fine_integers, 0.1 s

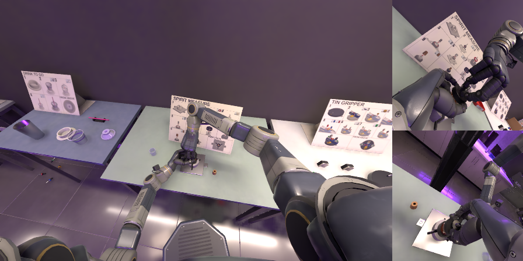R 464 -49 121, 1 1 -100, -91 41 0, 20, tips 16 28 124, 24 61 125, 6 63 126, -10 43 56, -22 42 51. L 465 -44 96, -1 -100 0, -100 1 -1, 28, tips 16 -18 124, 15 -75 126, 7 -45 62, -10 -43 56, -22 -42 50. Base. Head -9 50. Camera 110 -12 730, 64 -10 -76, -15 -99 0
46365,-4870,12147,-16984,26269,87,1950,1581,2775,12427,2364,6135,12516,602,6314,12563,-972,4254,5609,-2201,4212,5115,46481,-4372,9616,12026,-12195,12057,2755,1588,-1753,12411,1509,-7493,12551,658,-4523,6235,-1006,-4320,5575,-2174,-4202,5042,0,0,0,-1511,8684

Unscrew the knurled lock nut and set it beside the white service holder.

46476,-4777,12175,-22801,21535,45,500,1471,4423,11949,2213,5305,12244,578,5325,12181,-978,4270,5583,-2173,4213,5114,46456,-4368,9584,12026,-12188,12044,1281,1504,-3454,12111,1640,-5747,12216,661,-4440,6291,-1019,-4346,5556,-2133,-4203,5037,-2,3,2,-1527,8676
